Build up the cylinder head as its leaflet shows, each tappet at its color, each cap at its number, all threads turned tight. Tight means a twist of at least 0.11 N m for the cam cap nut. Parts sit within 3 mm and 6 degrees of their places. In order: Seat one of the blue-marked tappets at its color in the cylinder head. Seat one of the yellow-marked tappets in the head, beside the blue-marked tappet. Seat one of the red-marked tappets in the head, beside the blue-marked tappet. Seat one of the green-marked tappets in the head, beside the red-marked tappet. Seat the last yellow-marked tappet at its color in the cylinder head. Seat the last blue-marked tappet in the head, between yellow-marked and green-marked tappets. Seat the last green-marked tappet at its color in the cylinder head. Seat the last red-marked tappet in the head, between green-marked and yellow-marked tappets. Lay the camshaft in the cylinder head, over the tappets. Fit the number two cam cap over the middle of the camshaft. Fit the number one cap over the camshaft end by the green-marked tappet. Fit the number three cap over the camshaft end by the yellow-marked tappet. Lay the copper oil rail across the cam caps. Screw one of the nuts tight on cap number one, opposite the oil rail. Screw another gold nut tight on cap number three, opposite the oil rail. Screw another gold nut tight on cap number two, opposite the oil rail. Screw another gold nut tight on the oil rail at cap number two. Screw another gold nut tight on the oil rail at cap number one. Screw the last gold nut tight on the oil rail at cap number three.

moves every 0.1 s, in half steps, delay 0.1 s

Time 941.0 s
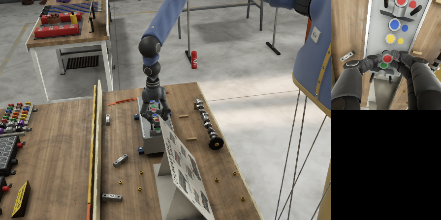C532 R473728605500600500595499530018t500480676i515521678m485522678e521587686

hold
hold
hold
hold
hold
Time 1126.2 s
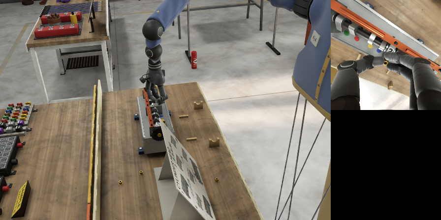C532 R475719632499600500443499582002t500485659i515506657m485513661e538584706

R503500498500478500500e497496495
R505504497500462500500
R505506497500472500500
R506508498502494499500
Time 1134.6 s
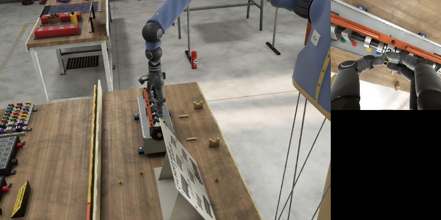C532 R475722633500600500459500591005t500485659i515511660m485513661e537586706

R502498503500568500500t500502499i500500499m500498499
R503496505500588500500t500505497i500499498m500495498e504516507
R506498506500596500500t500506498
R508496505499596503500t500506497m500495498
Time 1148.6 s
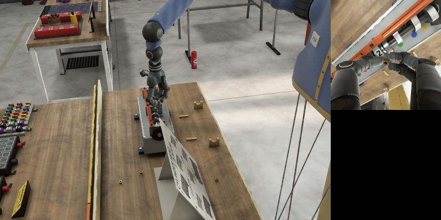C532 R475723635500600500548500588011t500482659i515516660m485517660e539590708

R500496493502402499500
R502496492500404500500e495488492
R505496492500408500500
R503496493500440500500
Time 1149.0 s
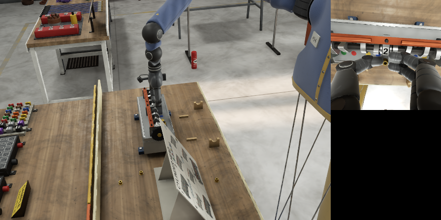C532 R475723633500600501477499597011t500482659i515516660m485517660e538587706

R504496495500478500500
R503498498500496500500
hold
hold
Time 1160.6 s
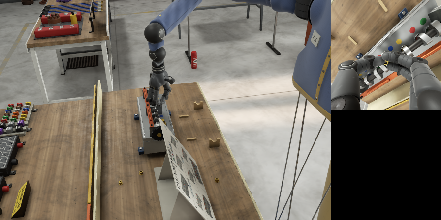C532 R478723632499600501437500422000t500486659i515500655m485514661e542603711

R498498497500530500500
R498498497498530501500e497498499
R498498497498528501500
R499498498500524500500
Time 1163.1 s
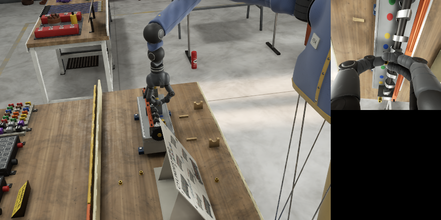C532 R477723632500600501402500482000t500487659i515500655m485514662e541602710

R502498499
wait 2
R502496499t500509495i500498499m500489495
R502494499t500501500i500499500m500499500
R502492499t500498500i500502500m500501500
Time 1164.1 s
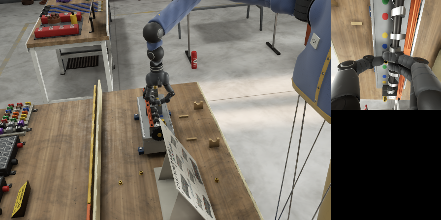C532 R477722632500600501400500491003t500484660i515502656m485516662e541602710

Ri500511503m500500499
R502494496t500499499i500507502m500500499
R506478491501498502500t500491501i500512502m500508499
R514462481500494500500t500491500i500511501e499470498
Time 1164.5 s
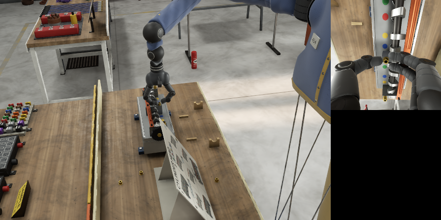C532 R477722632500600501400500491014t500481659i515516659m485518661e541602710

R532466453500484500500e488460486
R551478424500474500500e477474476
R560486408500464500500e469490470
R560492406499458498500e465496465
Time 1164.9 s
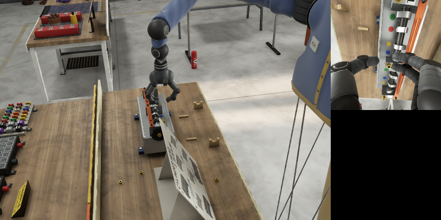C532 R483716622499600501402499479031t500472659i515526660m485526660e538596707

R565500405499454498500e461500459
R564498408499452498500e462500456
R560492406500448500500
R565500405500444500500e453498440
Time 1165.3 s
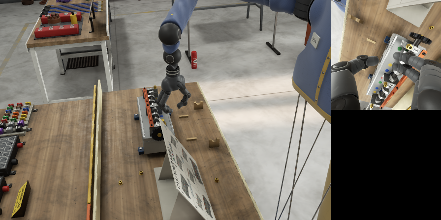C532 R496715602499600500415499448032t500472659i515527660m485526660e530593698

R564494404499442498500e449468426
R565498405499440498500e451466417
R561502407500440500500e454486418
R562504409501440497500e454502415
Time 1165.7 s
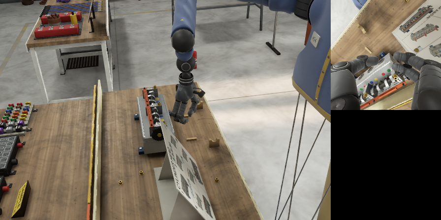C532 R510715582499600500445500417032t500472659i515527660m485526660e518588680

R561508407499440498500e455508410
R561522407499440498500e457518404
R559532411500442500500e460528402
R557542415500444500500e464536401
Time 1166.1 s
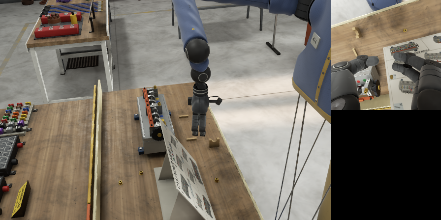C532 R523718562500600500488500401032t500472659i515527660m485526660e507589659

R553558425500446500500e470548407
R546570432500450500500
R538584444499454498500
R528592458499458498500
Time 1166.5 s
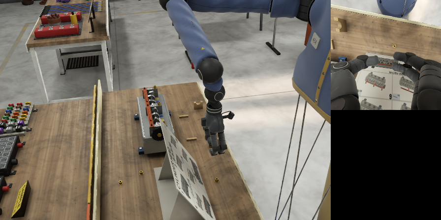C532 R534731546500600501528501404032t500472659i515527660m485526660e500599635

R518590476498466501500e499586477
R512580485498474501500e503576491
R508564495498482501500
R502542496498490501500
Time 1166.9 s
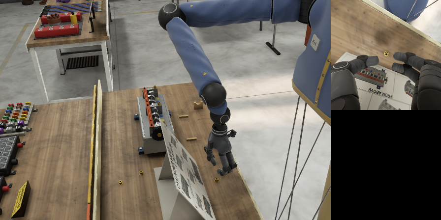C532 R538750539500600500553500415032t500472659i515527660m485526660e499616627

R504524499
hold
R502498499
hold
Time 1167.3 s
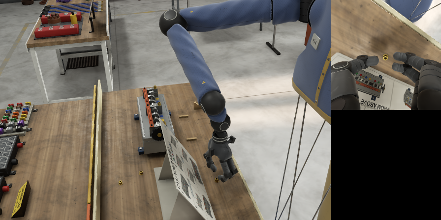C532 R538756539500600500557500418032t500472659i515527660m485526660e499621626

hold
hold
R502508499501490502500t500507500i500495500m500495500
R502520499501480502500
R502524499500476500500i500495500m500495500
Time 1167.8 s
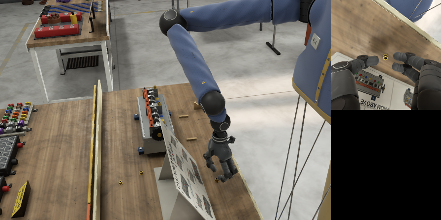C532 R538757539500600500559500419030t500473659i515526660m485526660e499621626

R499522498500478500500t500503500i500495500m500495500
R500516500500488500500i500495500m500495500
R502510499500496500500t500502500i500495500m500495500
R503506498t500503500i500495500m500495500
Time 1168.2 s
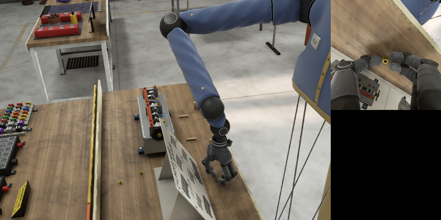C532 R538762539500600500570500428017t500479659i515519660m485519660e500624625

R503504498t500504500i500495500m500495500
Rt500504500i500495500m500495500
Rt500504500i500495500m500495500
Rt500501500i500495500m500498500
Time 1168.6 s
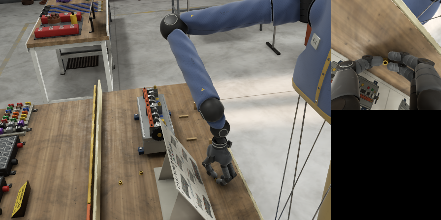C532 R538764539500600500570500429008t500483659i515513660m485513660e500625625

Rt500499499i500495500m500500499
Rt500502498i500500499m500498498
Rt500504497i500500498m500496498
Rt500506497i500498498m500495498
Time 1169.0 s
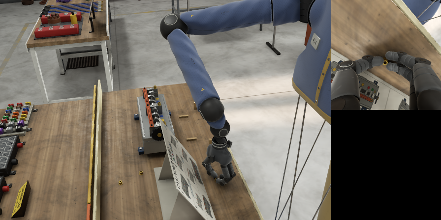C532 R538764539500600500570500428004t500483659i515508660m485512660e500625625

Rt500506497m500494498
Rt500506497
Rt500506497m500493497
Ri500499500m500492497
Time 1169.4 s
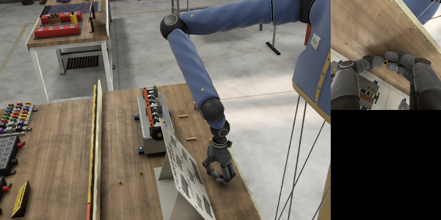C532 R538764539500600500570500428003t500484658i515507658m485513661e500625625

Rt500506497
hold
R502500499
hold
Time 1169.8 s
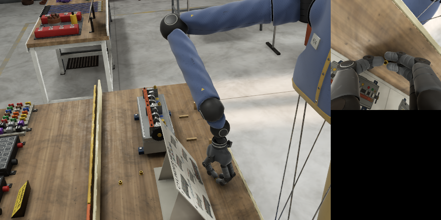C532 R538764539500600500570500428002t500485659i515506658m485513661e500625626

hold
R503476501500496500500e497478502
R503448501500490500500
R498418501501478502500
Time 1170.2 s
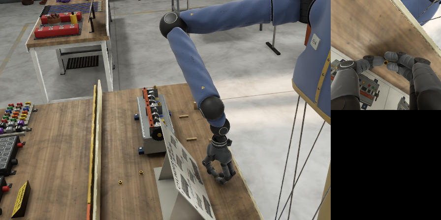C532 R538761539500600500571500430002t500485659i515506658m485513661e499623626

R494400506503464501500
R487394516502450499500e499404532
R477394527502442499500m500491495e506400549
R467402541502438499500e513406563
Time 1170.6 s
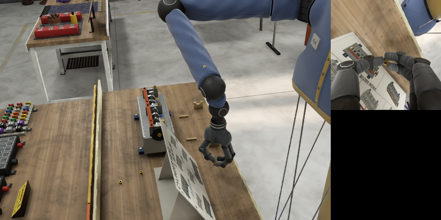C532 R535739542499600500589500454002t500485659i515506658m485513661e499606629

R461414550502432499500e520416575
R453428559502428499500e528430587
R444434565502426499500e533434591
R444454568502428499500e532450586
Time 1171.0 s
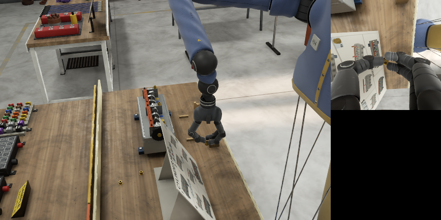C532 R526722554500600499600501505002t500485659i515506658m485513661e503588644

R442464569502428499500e535462582
R442474569503428501500e534472578
R444484568503428501500e535482572
R442486569501428502500e535482568
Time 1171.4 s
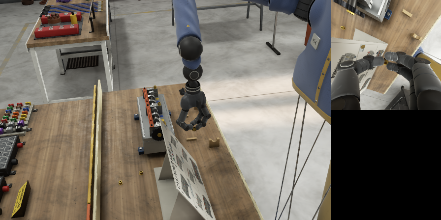C532 R513716569500600500583500556002t500485659i515506658m485513661e510578662

R443492570500430500500e534486564
R442492569501430502500
R442498572503430501500
R438496574503430501500
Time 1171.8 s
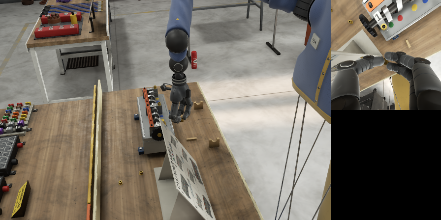C532 R500714585500600499543501590002t500485659i515506658m485513661e517574675

R438496577501428502500e531490547
R435496580501428502500e530488542
R432496583501432502500e531512547
R432498583500436500500e531550559
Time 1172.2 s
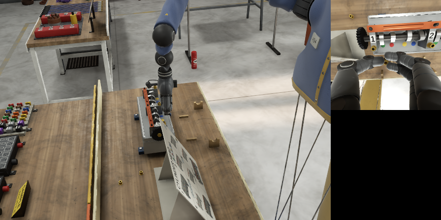C532 R485714602500600500492500600002t500485659i515506658m485513661e524572685

R430496584500444500500e528550554
R433498584503450501500
R436502578503464501500t500505498m500490494
R443504566501480502500
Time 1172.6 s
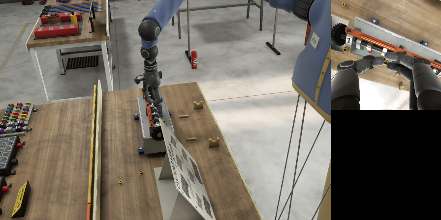C532 R469715621501600499453501588002t500485659i515506658m485513661e530579695

R459512551
R479522530
R492520513
hold
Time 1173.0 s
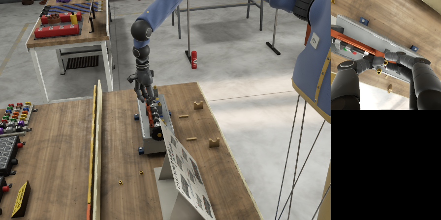C532 R461719631501600499449501586002t500485659i515506658m485512661e531581697

hold
R504496495501500502500
R503496498
hold
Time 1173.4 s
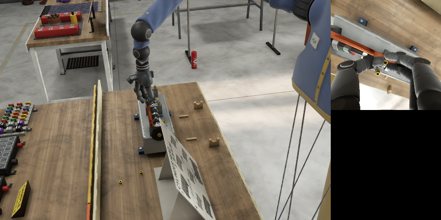C532 R461719631500600500449500586002t500485659i515506658m485512661e531582697

hold
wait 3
R502494496
hold
hold
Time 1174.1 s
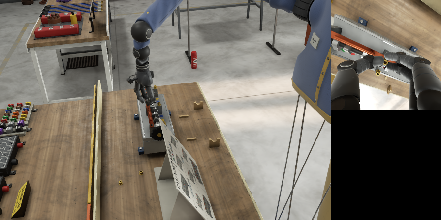C532 R461719631500600500449500586002t500485659i515506658m485512661e531581697

R503496498500496500500
R506498498500476500500
R506500498500458500500
R503502498500468500500
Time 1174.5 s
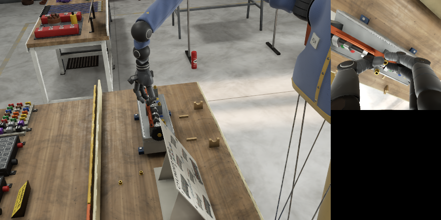C532 R461719631500600500439500579002t500485659i515506658m485512661e531581697

R503506498500492500500
R503506501500522500500e495508496
R501504502500548500500
R501500502501572502500
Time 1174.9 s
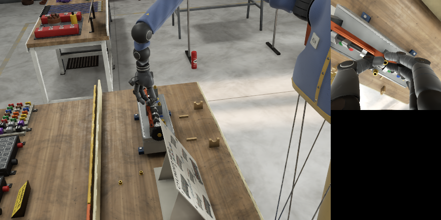C532 R461721631500600500441500581002t500485659i515506658m485512661e530581697

R502500503501588502500
R502498503500596500500e505526511
R505498504498598501500
R505498504500598500500e507524510
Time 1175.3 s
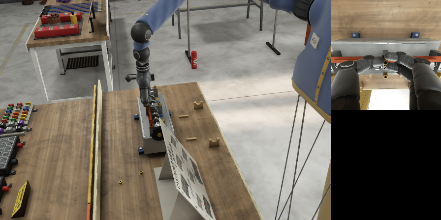C532 R461721632500600500502500600002t500485659i515506658m485513661e531585699

R507498503500600500500
R507498500500598500500
R507498500500598500500e503520508
R509498499500598500500
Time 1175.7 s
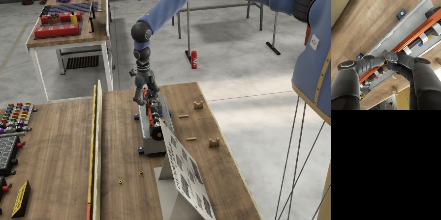C532 R462721633500600500569500572002t500485659i515506658m485513661e533590702

R509498499501598502500
R509498499501598502500e504520507
R508498497500596500500e503516505
R508498495500594500500e503518505
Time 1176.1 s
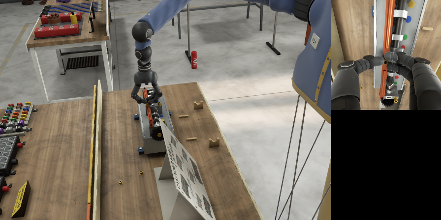C532 R463721633500600500600500507002t500485659i515506658m485513661e535594703

R508498495500594500500e503520505
R508498495500594500500e502518503
R507498493500594500500e501518502
R507496493500594500500e499518503
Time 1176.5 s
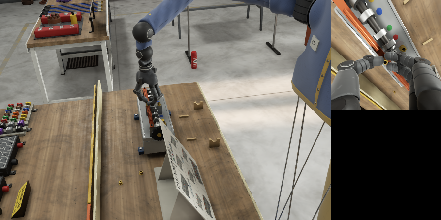C532 R464721633500600500580500440002t500485659i515506658m485512661e536597705

R505496492498594501500e499518503
R505498492498594501500
R505500492500594500500
R503500493500594500500e499516498
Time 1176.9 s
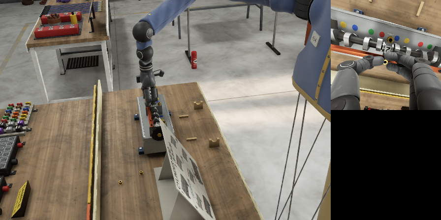C532 R465721632499600500522500402002t500484660i515506658m485512660e536600705

R502500492500594500500
R502498492500594500500
R500498493500592500500
R501498494498594501500e499512498
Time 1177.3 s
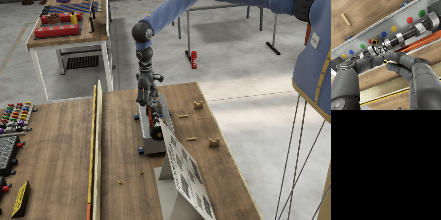C532 R464721631500600500453500412002t500484660i515506658m485512660e536603705

R499498496498596501500
R499500496500598500500
R499500496500598500500e496518498
R498498497498598501500
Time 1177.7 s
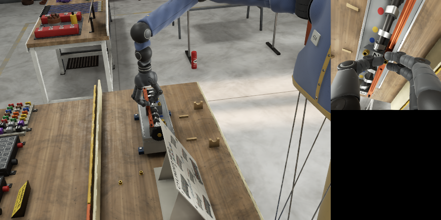C532 R463721630500600500406500465002t500485659i515506658m485512661e535606705

R498498497498598501500
R497498499500598500500e498512497
R499498498500572500500
R502498499500534500500
